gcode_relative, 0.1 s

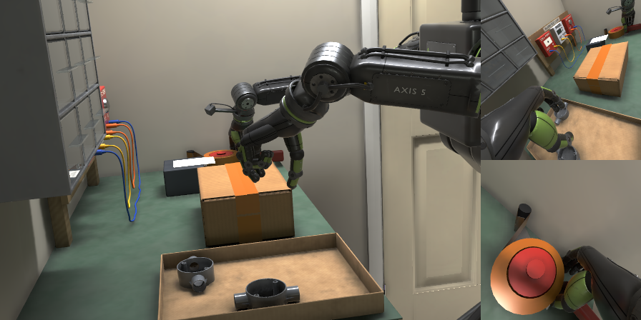R 544 -494 26, -3 10 -99, 19 -98 -11, 49, tips 14 14 124, 21 79 125, 4 77 125, -12 80 122, -27 82 109. L 497 327 197, 1 -22 -98, -80 59 -14, 48, tips 15 -15 124, 23 -78 125, 6 -78 125, -10 -40 66, -22 -39 60. Base. Camera 559 1201 450, -1 -97 -24, -100 3 -8

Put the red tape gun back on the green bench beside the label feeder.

T1 G91 G1 X-4.1 Y-0.6 Z7.8 A-0.1 B-0.1 C0.3 S49.3
T1 M100 (thumb) 0.8 1.0 -0.1
T1 M100 (middle) -0.2 1.0 0.3
T2 G91 G1 X0.0 Y0.0 Z0.0 A0.0 B0.0 C0.0 S48.8
